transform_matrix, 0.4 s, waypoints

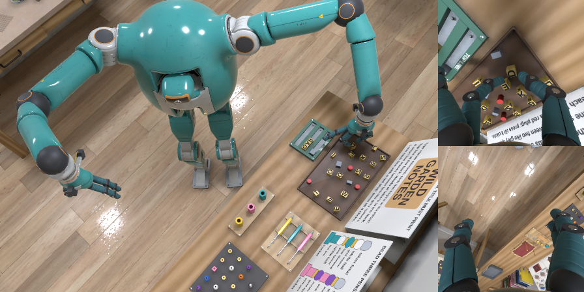R 529 -228 339, 0 0 -100, 0 100 0, 126, tips 0 -75 146, 12 74 147, -12 74 147. L 257 613 53, 2 -4 -100, -6 100 -5, 65, tips 0 21 146, 12 -103 128, -12 -19 147. Base. Camera 910 274 1361, -45 -11 -89, 0 99 -12
right matrix: -1.000 0.000 0.002 0.529 0.000 1.000 0.001 -0.228 -0.002 0.001 -1.000 0.339; gripper: 0.126; thumb: 0.000 -0.075 0.146; index: 0.012 0.074 0.147; middle: -0.012 0.074 0.147
left matrix: -0.998 -0.062 0.018 0.257 -0.063 0.997 -0.044 0.613 -0.015 -0.045 -0.999 0.053; gripper: 0.065; thumb: 0.000 0.021 0.146; index: 0.012 -0.103 0.128; middle: -0.012 -0.019 0.147
base: 0.000 0.000 0.000

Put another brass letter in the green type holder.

left matrix: -1.000 0.006 0.014 0.256 0.006 0.999 -0.044 0.613 -0.014 -0.044 -0.999 0.031
